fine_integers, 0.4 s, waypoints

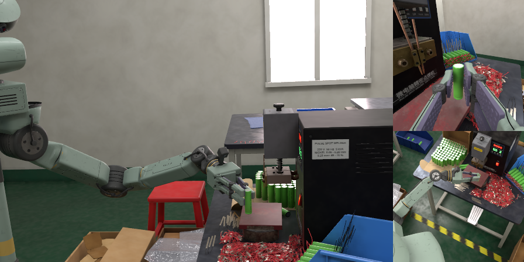R 625 -516 110, -23 -96 -16, -97 24 -4, 17. Camera -159 -1353 529, 59 78 -21, 79 -61 -6
62502,-51555,11029,11067,-14658,9946,1707

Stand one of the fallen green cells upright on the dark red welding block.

62430,-52461,10629,10919,-13830,10044,0
